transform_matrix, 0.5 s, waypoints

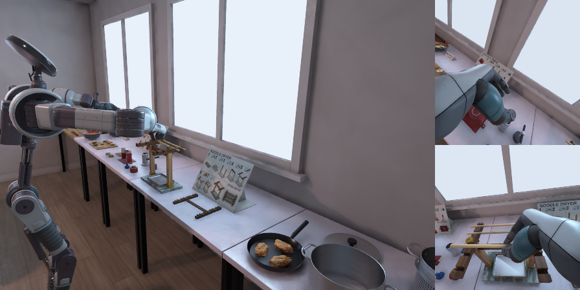R 648 -110 1140, 8 62 -78, 98 -20 -6, 0, tips 22 45 153, 25 69 155, 8 55 79. L 616 431 1232, 58 -57 -58, -70 -71 0, 47, tips 21 -24 153, 30 -91 155, 6 -91 154. Base. Camera -161 -1717 1577, 62 74 -26, 77 -63 3
right matrix: 0.193 0.978 0.077 0.648 0.763 -0.199 0.615 -0.110 0.617 -0.060 -0.785 1.140; gripper: 0.000; thumb: 0.022 0.045 0.153; index: 0.025 0.069 0.155; middle: 0.008 0.055 0.079
left matrix: 0.412 -0.703 0.580 0.616 -0.405 -0.711 -0.575 0.431 0.816 0.002 -0.578 1.232; gripper: 0.047; thumb: 0.021 -0.024 0.153; index: 0.030 -0.091 0.155; middle: 0.006 -0.091 0.154
base: 0.000 0.000 0.000

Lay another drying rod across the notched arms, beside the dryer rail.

right matrix: 0.144 0.987 0.067 0.650 0.787 -0.156 0.598 -0.077 0.600 -0.033 -0.799 1.110; thumb: 0.027 0.061 0.148; index: 0.027 0.054 0.149
left matrix: 0.413 -0.703 0.579 0.616 -0.404 -0.711 -0.575 0.431 0.816 0.004 -0.578 1.231; gripper: 0.046
